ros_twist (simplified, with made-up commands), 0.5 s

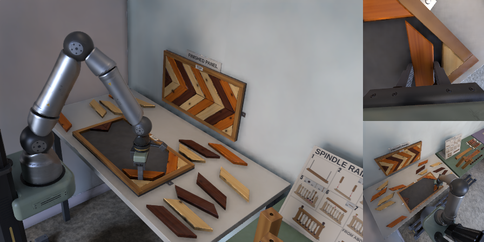R 353 -223 18, 0 0 -100, -73 -69 0, 43. Base. Camera -322 -1102 888, 62 62 -49, 73 -68 6

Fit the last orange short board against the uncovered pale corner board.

twist: {linear: {x: 0.000, y: 0.000, z: -0.002}, angular: {x: 0.00, y: 0.00, z: 0.02}}
gripper: {position: 0.058}
cmd_vel: {linear: {x: 0.000, y: 0.000}, angular: {z: 0.000}}
